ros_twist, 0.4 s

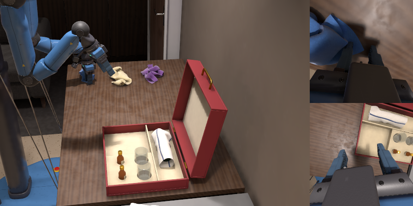R 440 -229 355, 47 -1 -88, 36 -91 20, 68. L 323 314 13, -1 3 -100, 34 -94 -3, 37. Base. Camera 431 -1816 1172, 12 84 -53, 99 -13 1

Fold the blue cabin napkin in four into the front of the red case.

right_twist: {linear: {x: 0.000, y: 0.000, z: 0.000}, angular: {x: 0.00, y: 0.00, z: 0.00}}
right_gripper: {position: 0.068}
left_twist: {linear: {x: 0.000, y: 0.001, z: -0.003}, angular: {x: 0.02, y: 0.00, z: 0.00}}
left_gripper: {position: 0.027}
cmd_vel: {linear: {x: 0.000, y: 0.000}, angular: {z: 0.000}}
